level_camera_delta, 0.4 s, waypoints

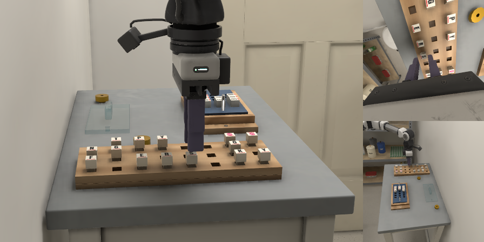R 17 249 717, 0 100 0, -12 0 99, 24. Base. Camera 1168, 0 30 95, 100 0 0

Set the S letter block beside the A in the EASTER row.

R500511501500500500500 B499500500
